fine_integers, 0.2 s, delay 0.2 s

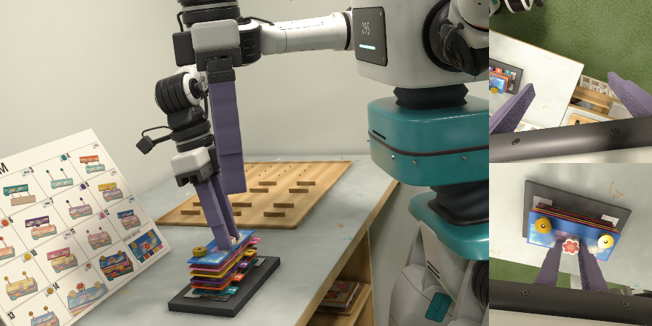R 436 87 92, -20 8 -98, -38 -93 0, 28. L 426 397 290, 0 0 -100, 0 100 0, 128. Base. Camera 447 1102 462, -5 -97 -23, -99 8 -11
43615,8738,9161,-30248,5883,3235,2773,42618,39694,29031,-8,31409,10,12800,0,0,0

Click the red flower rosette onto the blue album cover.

43625,8742,8960,-30261,5891,3234,4273,42643,39706,29013,-10,31412,6,12800,-19,2,4
